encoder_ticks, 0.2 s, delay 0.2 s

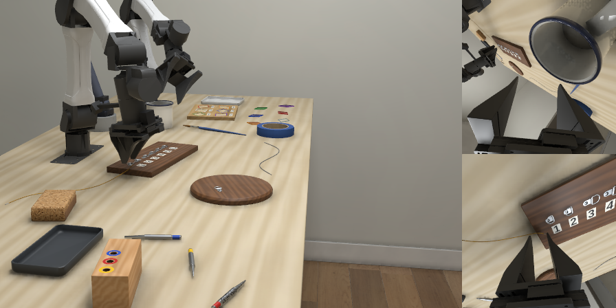R joints -41 3 119 55 81 -19, 253 -452 44, 14 8 -99, 35 93 13, 29. L joints 48 -29 144 13 76 30, 215 37 109, 33 -73 -60, 52 67 -52, 75. Camera 753 -1812 432, -18 95 -26, 98 19 1
1582,2082,3399,2675,2972,1826,29,2589,1723,3691,2194,2909,2389,75

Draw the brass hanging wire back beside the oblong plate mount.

1580,2093,3400,2663,2980,1817,29,2589,1723,3691,2194,2909,2389,75
